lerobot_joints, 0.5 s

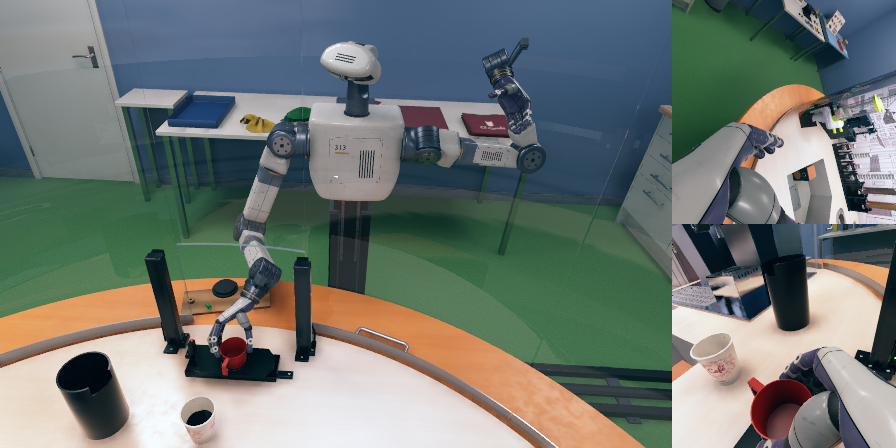R joints 6 23 -16 106 -22 -69 115, 591 -312 883, 70 17 -69, 25 -97 2, 65, tips 15 5 125, 21 85 125, 4 86 125, -13 81 122, -28 82 110. L joints -30 78 130 132 112 -115 147, 219 397 1429, 85 -51 -12, -38 -77 51, 96, tips 15 12 123, 21 -106 124, 4 -106 125, -13 -107 122, -28 -104 102. Torso joints 756. Base. Camera 1372 -43 1823, -83 -1 -56, -2 100 2
{"right_j1.pos": 5.9, "right_j2.pos": 22.7, "right_j3.pos": -15.8, "right_j4.pos": 105.9, "right_j5.pos": -21.9, "right_j6.pos": -69.4, "right_j7.pos": 115.1, "right_grip.pos": 68, "right_thumb_x.pos": 15.4, "right_thumb_y.pos": 5.1, "right_thumb_z.pos": 124.6, "right_index_x.pos": 21.3, "right_index_y.pos": 85.2, "right_index_z.pos": 125.2, "right_middle_x.pos": 3.9, "right_middle_y.pos": 85.7, "right_middle_z.pos": 125.4, "right_ring_x.pos": -12.8, "right_ring_y.pos": 81.4, "right_ring_z.pos": 121.9, "right_little_x.pos": -27.9, "right_little_y.pos": 82.1, "right_little_z.pos": 109.5, "left_j1.pos": -30.4, "left_j2.pos": 77.5, "left_j3.pos": 129.8, "left_j4.pos": 131.7, "left_j5.pos": 111.7, "left_j6.pos": -115.4, "left_j7.pos": 146.5, "left_grip.pos": 100, "left_thumb_x.pos": 15.0, "left_thumb_y.pos": 12.0, "left_thumb_z.pos": 123.1, "left_index_x.pos": 21.1, "left_index_y.pos": -105.6, "left_index_z.pos": 124.2, "left_middle_x.pos": 4.0, "left_middle_y.pos": -106.2, "left_middle_z.pos": 125.3, "left_ring_x.pos": -12.5, "left_ring_y.pos": -106.9, "left_ring_z.pos": 121.5, "left_little_x.pos": -28.1, "left_little_y.pos": -104.4, "left_little_z.pos": 102.2, "t1.pos": 756.3, "forward.pos": 0.0, "left.pos": 0.0, "turn_left.pos": 0.0}

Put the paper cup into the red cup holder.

{"right_j1.pos": 5.9, "right_j2.pos": 22.7, "right_j3.pos": -15.8, "right_j4.pos": 105.9, "right_j5.pos": -22.0, "right_j6.pos": -69.3, "right_j7.pos": 115.1, "right_grip.pos": 98, "right_thumb_x.pos": 15.2, "right_thumb_y.pos": -7.9, "right_thumb_z.pos": 124.7, "right_index_x.pos": 21.4, "right_index_y.pos": 101.7, "right_index_z.pos": 125.2, "right_middle_x.pos": 3.9, "right_middle_y.pos": 101.7, "right_middle_z.pos": 125.4, "right_ring_x.pos": -12.8, "right_ring_y.pos": 102.4, "right_ring_z.pos": 121.9, "right_little_x.pos": -27.9, "right_little_y.pos": 101.2, "right_little_z.pos": 104.0, "left_j1.pos": -30.4, "left_j2.pos": 77.5, "left_j3.pos": 129.8, "left_j4.pos": 131.7, "left_j5.pos": 111.7, "left_j6.pos": -115.3, "left_j7.pos": 146.5, "left_grip.pos": 100, "left_thumb_x.pos": 15.0, "left_thumb_y.pos": 12.0, "left_thumb_z.pos": 123.1, "left_index_x.pos": 21.1, "left_index_y.pos": -105.6, "left_index_z.pos": 124.2, "left_middle_x.pos": 4.0, "left_middle_y.pos": -106.2, "left_middle_z.pos": 125.3, "left_ring_x.pos": -12.6, "left_ring_y.pos": -106.9, "left_ring_z.pos": 121.5, "left_little_x.pos": -28.2, "left_little_y.pos": -104.4, "left_little_z.pos": 102.2, "t1.pos": 756.3, "forward.pos": 0.0, "left.pos": 0.2, "turn_left.pos": 0.0}
